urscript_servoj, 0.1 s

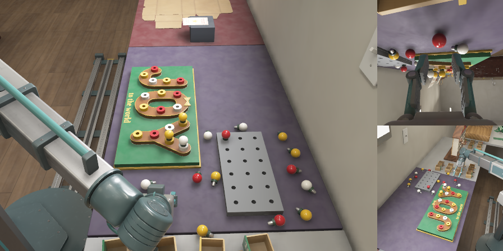R joints 87 81 110 110 37 -108 57, 209 -569 821, 55 45 -71, -63 77 0, 38. Torso joints 593. Base. Camera -62 -899 1457, 54 49 -69, 67 -74 0
servoj([1.5194, 1.4214, 0.110, 0.110, 0.6430, -1.8867, 0.9938])
rq_move(153)
set_torso([0.593])
set_base([0.000, 0.000, 0.0000])

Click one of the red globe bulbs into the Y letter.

servoj([1.5154, 1.4125, 0.109, 0.109, 0.6411, -1.8768, 0.9907])
set_base([0.000, 0.000, -0.0001])
